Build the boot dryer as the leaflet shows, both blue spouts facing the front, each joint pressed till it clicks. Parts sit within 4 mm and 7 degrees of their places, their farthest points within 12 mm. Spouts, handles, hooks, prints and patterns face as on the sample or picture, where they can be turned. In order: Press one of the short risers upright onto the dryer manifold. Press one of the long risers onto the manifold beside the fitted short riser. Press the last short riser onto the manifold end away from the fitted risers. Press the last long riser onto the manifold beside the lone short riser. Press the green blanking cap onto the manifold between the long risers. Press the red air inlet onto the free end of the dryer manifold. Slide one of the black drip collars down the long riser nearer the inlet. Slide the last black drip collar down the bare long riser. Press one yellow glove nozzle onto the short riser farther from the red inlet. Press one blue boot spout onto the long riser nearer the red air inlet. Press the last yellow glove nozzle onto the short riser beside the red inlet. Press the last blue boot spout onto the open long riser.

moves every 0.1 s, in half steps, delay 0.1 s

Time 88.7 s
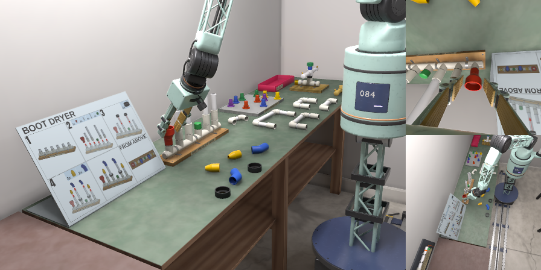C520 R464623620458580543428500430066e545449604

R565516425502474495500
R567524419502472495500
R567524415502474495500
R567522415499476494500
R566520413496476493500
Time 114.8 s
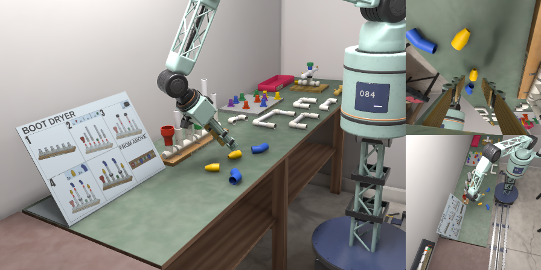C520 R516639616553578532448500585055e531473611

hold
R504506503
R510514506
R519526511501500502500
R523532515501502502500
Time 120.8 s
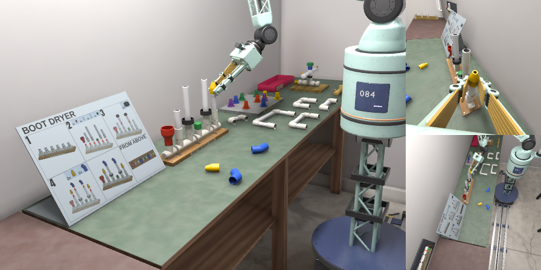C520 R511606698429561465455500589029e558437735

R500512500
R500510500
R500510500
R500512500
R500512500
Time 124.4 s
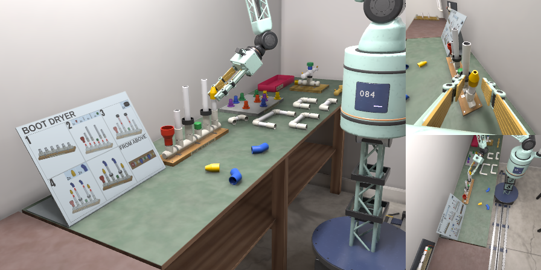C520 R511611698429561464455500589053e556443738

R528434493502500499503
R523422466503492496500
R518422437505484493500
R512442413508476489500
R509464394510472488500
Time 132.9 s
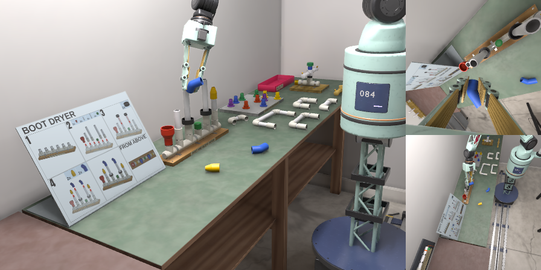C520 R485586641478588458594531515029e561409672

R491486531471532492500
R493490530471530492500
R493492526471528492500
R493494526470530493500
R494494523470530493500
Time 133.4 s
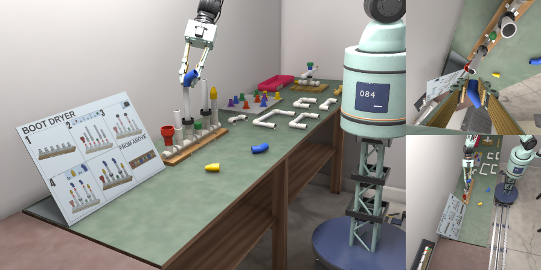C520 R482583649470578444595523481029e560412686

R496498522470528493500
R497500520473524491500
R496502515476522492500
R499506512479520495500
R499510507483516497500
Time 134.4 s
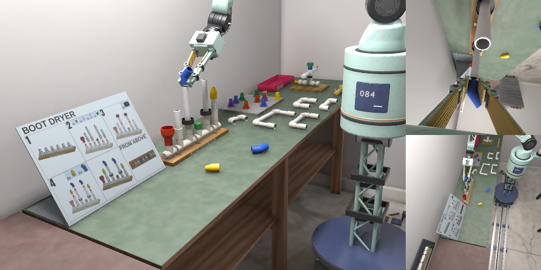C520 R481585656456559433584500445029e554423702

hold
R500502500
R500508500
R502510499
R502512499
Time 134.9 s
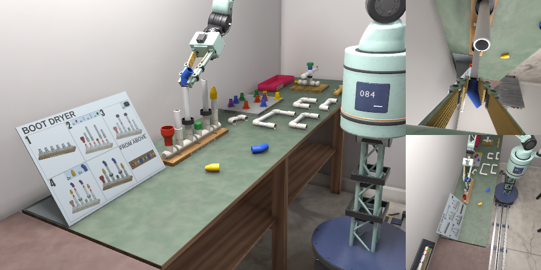C520 R481586656456560433583500445029e553423702

R501510502502500499500
R500510500
R500510500
R500512500
R500512500
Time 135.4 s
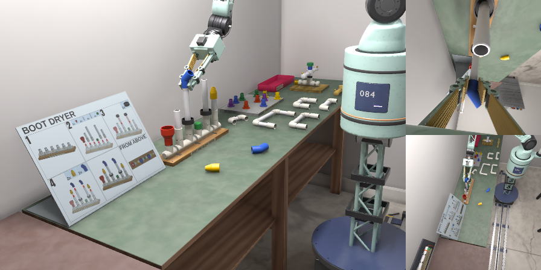C520 R481589656456560433584500445029e552425702

R500512500
R500510500
R500510500
R500510500
R500510500
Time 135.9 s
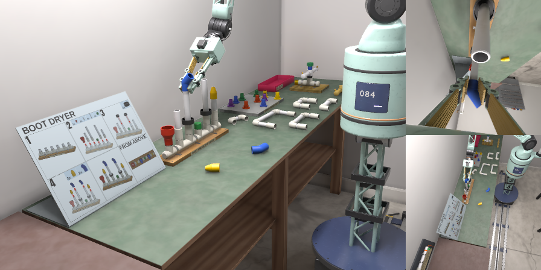C520 R481592656456560433583500445029e550428703

R500510500
R502512499
R502516499
R500522500
R502526499
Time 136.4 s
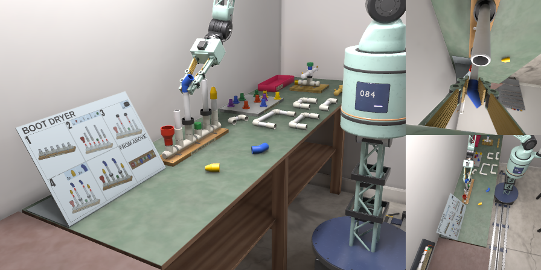C520 R481593656455560433583501445029e550429703

R502530499
R501534497
R501540497
R497502499500500500500
R498502501501500497500
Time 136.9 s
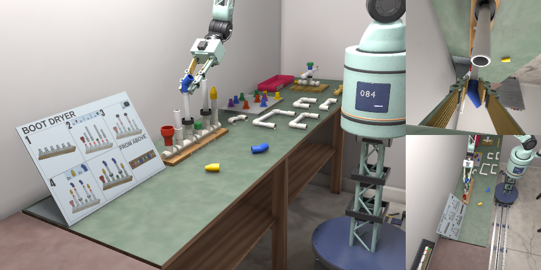C520 R481593656455559433584501445030e549429703

R500502500
hold
hold
hold
R500502500499500498525
hold
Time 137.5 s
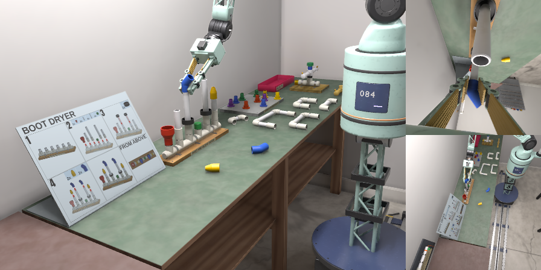C520 R481593656455560433584501445029e550429703

hold
R500502500
hold
hold
hold
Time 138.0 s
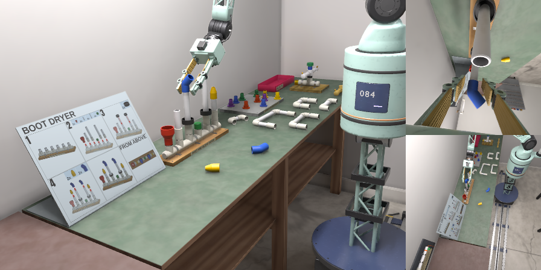C520 R481593656456560433583500445055e550429703

hold
R509490509500502500500
R519478520
R533460526501494502500
R542448526503486505500
R547440514504474507500
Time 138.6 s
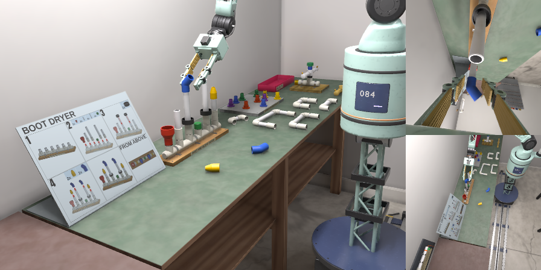C520 R486587660456560433584502446055e554425705

R552438501505466509500
R549448486506462508500
R544454476506460508500
R537460463506458508500
R533468459506458508500
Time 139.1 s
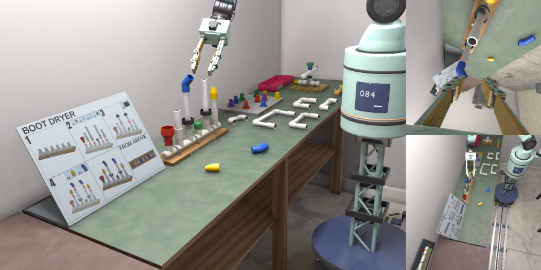C520 R498573658472561426596512474055e564413706

R527476452508460507500
R521484449507460505500
R517492444507460505500
R512502444507460505500
R509508442507462505500
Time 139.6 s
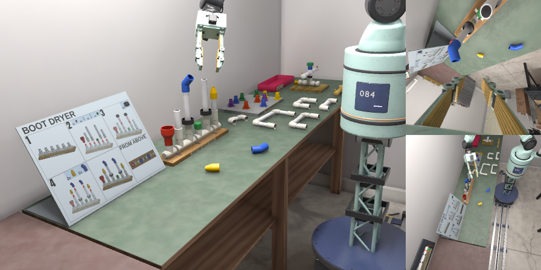C520 R504568645495566425598519510055e564409695

R503516440507462505500
R501524439507462505500
R496528439507462505500
R493536438507462505500
R491542437507464505500
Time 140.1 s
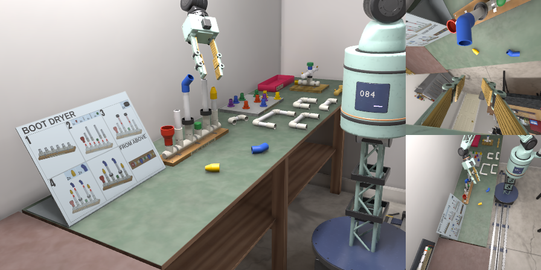C520 R505574629518572432586522545055e556414680

R487550439507464505500
R485556440509464504500
R484564441510464506500
R484568441510464506500
R484572446510464506500
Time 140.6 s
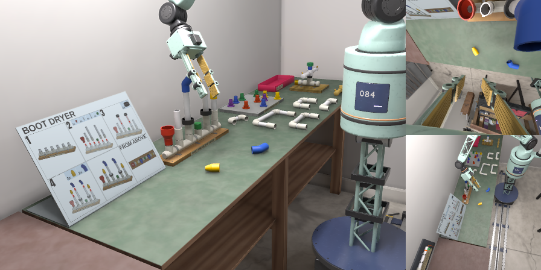C520 R501588613537577448564519574055e544429662

R481578449510466506500
R480584452513466507500
R482586455513464507500
R484588459513464507500
R487588466513466507500
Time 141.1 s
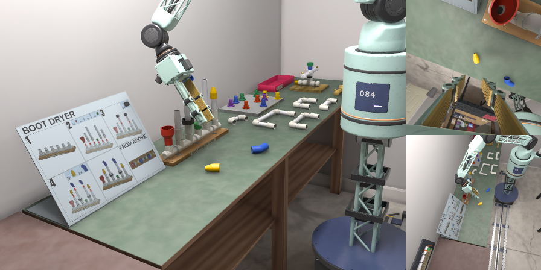C520 R496610601548583471535512593055e533449641

R492586471514468506500
R495584476514472506500
R500578482512478505500
R504566489509482504500
R504548496504490503500
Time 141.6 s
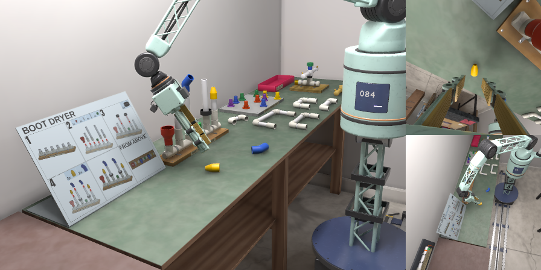C520 R494631594552585494509502600055e528471622

R505532497503496501500
R504518503501498502500
hold
hold
hold
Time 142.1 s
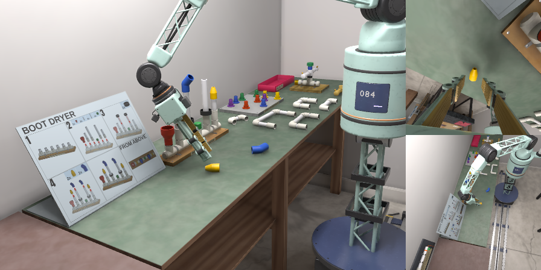C520 R495637594552586498505500600055e527478619

R504506498
R510516497
R517528498500502500500
R523538497
R524540499
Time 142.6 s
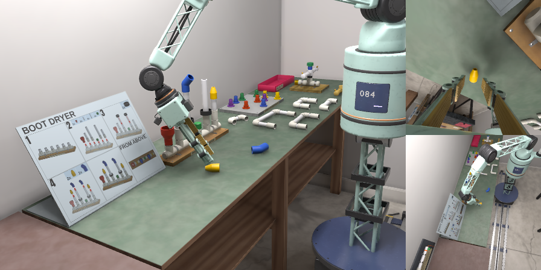C520 R497641593551586497506500600055e527478618

R521538498
R518530500
R516524501500502500460
R511516499501502502460
R506510499501500502460
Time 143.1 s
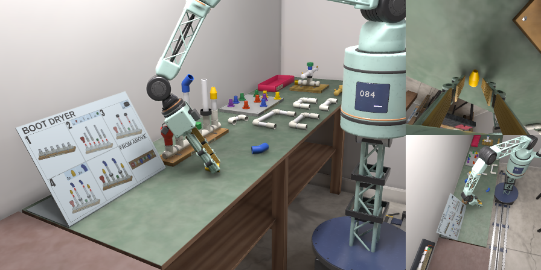C520 R503650593552586497506500600054e526483617

R504504498500500500460
R500502500500500500462
hold
hold
hold
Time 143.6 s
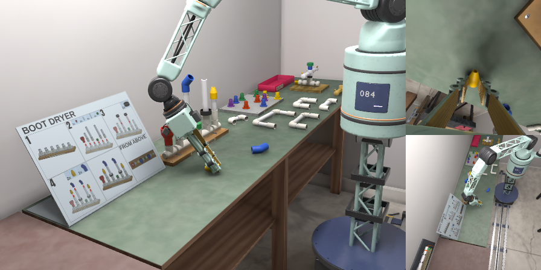C520 R503651593551586497506500600030e526483616

hold
R500488500499500503500
R501476502498502505500
R498468505496506513500
R496472506495508521500
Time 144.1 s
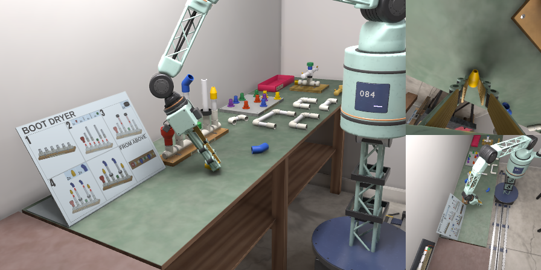C520 R503648593549587496507501600029e527479617

R494474510496510527500
R494476514497512533500
R488476522497514535500
R488472529500514536500
R483468533502512535500
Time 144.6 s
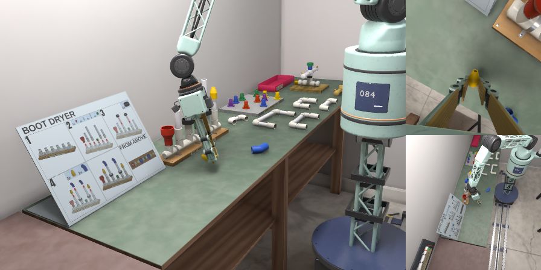C520 R501641597522597488517508598029e534457622

R482464536505512536500
R478460540506512535500
R477458543508512534500
R475456544508510534500
R473456540508508534500
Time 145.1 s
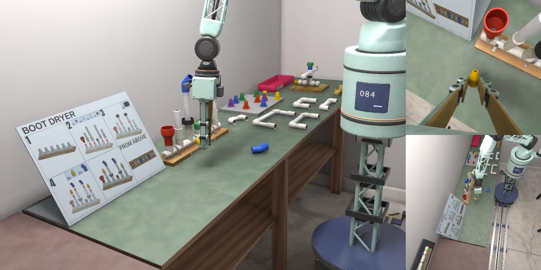C520 R496631608489599491525512596029e543438626

R472454541510508533500
R476456550510508533500
R469450554512510537500
R467450550512510537500
R463450546514508537500
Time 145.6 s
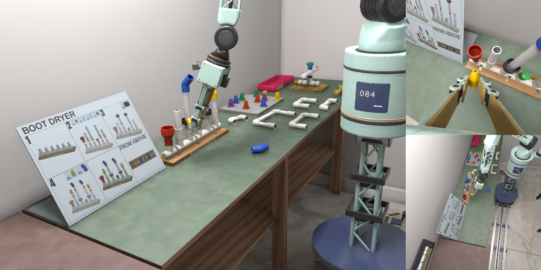C520 R488617620459591500528513595029e550427628

R462452544516508537500
R464456540518508536500
R464462536520508535500
R467470532520506535500
R473478527519504533500
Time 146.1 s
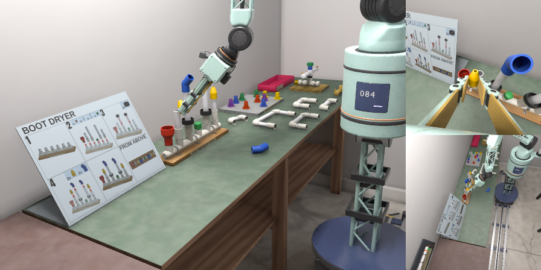C520 R479605632434574514530509595029e552425626

R479486520518504531500
R482492514518504527500
R487500509515504521500
R488506506513502516500
R492512502510500511500
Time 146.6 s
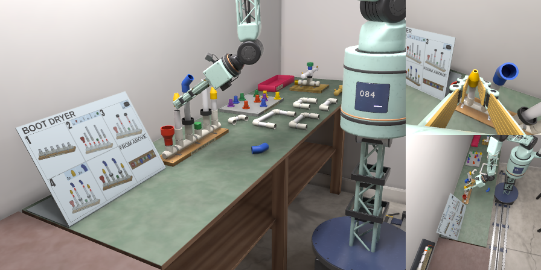C520 R474602637421556525531502595029e547436619

R496518500505500506500
R497514499502500504500
R499506498501500502500
hold
hold
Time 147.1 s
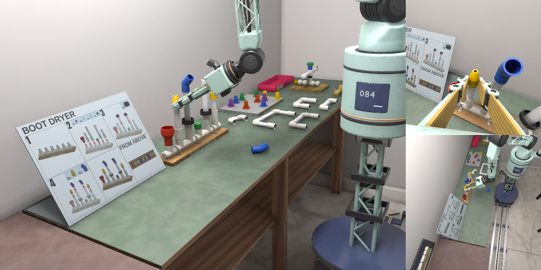C520 R473604637418551527531500595029e544443615

hold
R498506501
R500510500
R500512500
R499510498500502500500
R500510500
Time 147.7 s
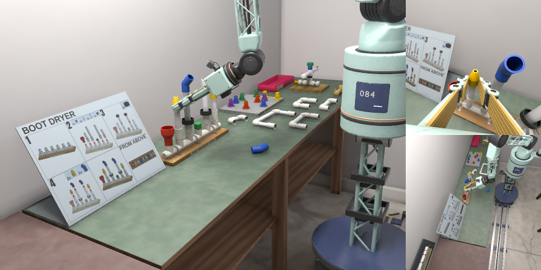C520 R473606637418551527531500595029e543445615

R500510500
R500510500
R500510500
R500510500
R500510500
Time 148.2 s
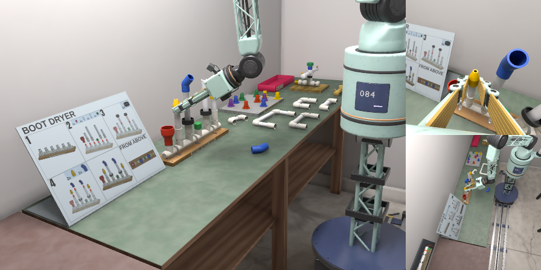C520 R473609637419551528532500595029e542447614

R500512500
R500512500
R500510500
R500510500
R500512500
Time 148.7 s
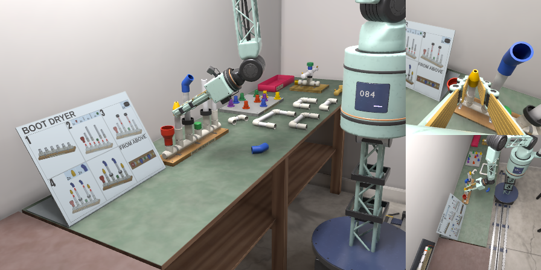C520 R473611637419551528532500595029e540450613

R500514500
R500518500
R500522500
R500526500
R500530500
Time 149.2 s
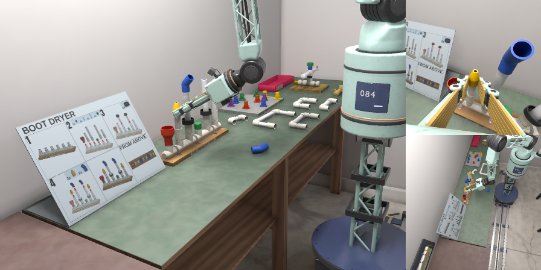C520 R474612637418550528532500595029e540452613

R498536501
R498540501
R497504499500500500500
R497504499498500496500
hold
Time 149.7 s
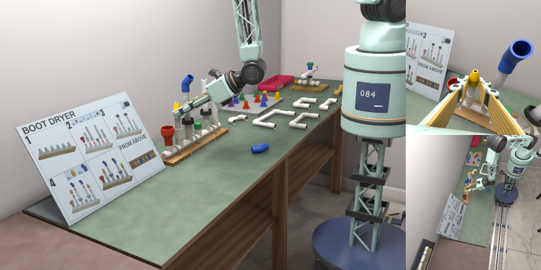C520 R474612637417549528532499595029e540453612

hold
R499504498500498500500
hold
R500500500500500500500
hold
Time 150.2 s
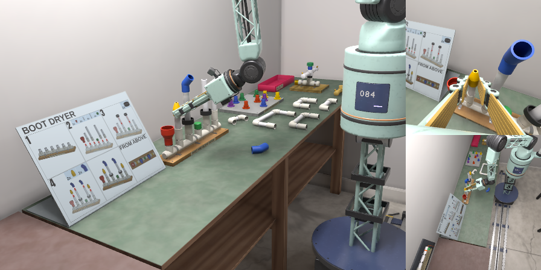C520 R473612637418550528532500595029e540451613

hold
hold
hold
R500500500500500500516
hold
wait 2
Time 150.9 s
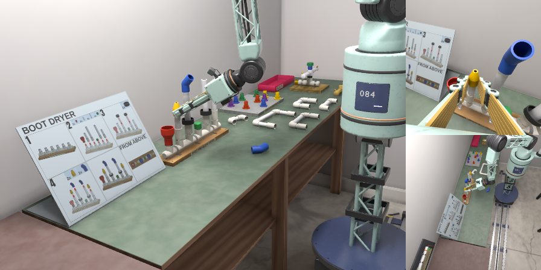C520 R473612637418550528532499595033e540451613

hold
hold
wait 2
R510498497498498496500
R523494493499496494500
R544492489498494487500
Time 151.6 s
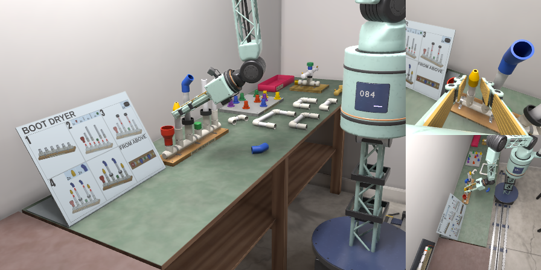C520 R474612637418551527532500595045e540451613

R559498488495490482510
R576510491495488476500
R588522492494486470500
R597534491494486465500
R600540494493486463500
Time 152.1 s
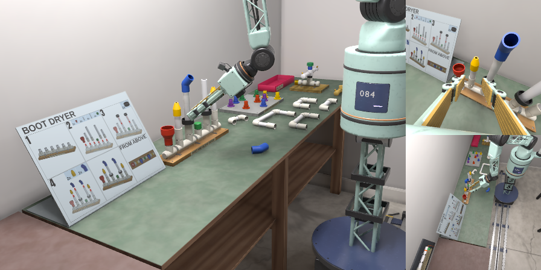C520 R491613634426565518523498597055e545441615

R602542498493486463500
R600540499494486462500
R602538498494486462500
R604536497494486462500
R603530499494486462500
